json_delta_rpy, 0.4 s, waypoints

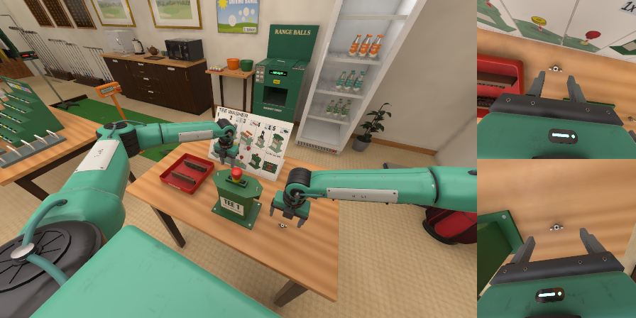R 474 8 70, 0 0 -100, 1 -100 0, 94. L 639 348 69, 0 0 -100, 0 -100 0, 46. Base. Head 26 42. Camera 131 38 639, 67 32 -67, 44 -90 0

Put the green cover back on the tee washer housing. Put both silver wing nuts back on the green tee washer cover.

{"right": {"position": {"x": 0.8, "y": -0.6, "z": -26.8}, "rotation": {"roll": -0.1, "pitch": 0.1, "yaw": -0.8}, "grip": 0.43}, "left": {"position": {"x": -0.5, "y": 1.3, "z": -24.9}, "rotation": {"roll": -0.1, "pitch": 0.0, "yaw": -0.5}}, "base": {"forward": -0.1, "left": 0.0, "turn_left": 0.0}}
